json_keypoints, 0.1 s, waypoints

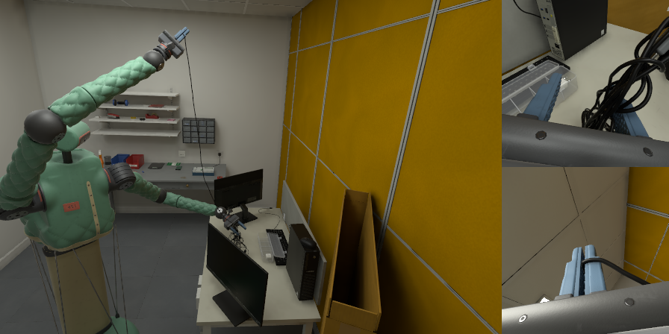R 442 457 1395, 13 74 66, 51 52 -68, 3. L 485 843 190, 95 3 -31, -6 -96 -29, 57. Camera 1577 -396 1236, -60 73 -33, 76 65 4
{"right": {"points": [426.3, 368.2, 1316.3, 436.2, 451.1, 1403.2, 447.8, 462.9, 1387.6]}, "left": {"points": [370.6, 839.3, 227.6, 482.4, 806.6, 179.4, 486.9, 880.2, 201.4]}}

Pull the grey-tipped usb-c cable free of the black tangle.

{"right": {"points": [427.1, 368.8, 1315.9, 437.3, 452.6, 1401.8, 447.6, 462.9, 1388.2]}, "left": {"points": [362.5, 826.7, 270.3, 474.0, 794.8, 221.1, 478.5, 868.1, 243.8]}}
